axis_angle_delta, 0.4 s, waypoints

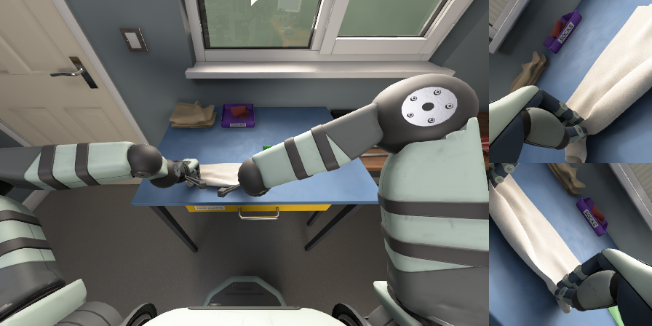R 457 -6 853, 9 0 -100, 99 7 9, 0, tips 13 34 105, 17 43 106, 4 43 106, -11 38 102. L 484 175 845, 8 -2 -100, -99 6 -9, 0, tips 13 -32 105, 18 -43 106, 4 -44 105, -11 -38 102. Base. Head 0 49. Camera 132 1 1328, 66 0 -75, 0 -100 0

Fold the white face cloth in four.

right position: -0.7 0.0 -0.9; rotation: -0.05 1.00 0.00 5.2; thumb: 0.1 1.5 -0.6; index: -0.1 -1.0 -0.4; middle: 0.0 -0.4 -0.2; ring: 0.0 0.0 0.0
left position: -0.5 0.0 -0.6; rotation: 0.13 0.99 0.00 4.9; thumb: 0.1 -1.6 -0.6; index: -0.2 1.0 -0.4; middle: 0.0 0.4 -0.2; ring: 0.0 0.0 0.0
base: -0.1 0.1 0.0
head: 0.9 0.3
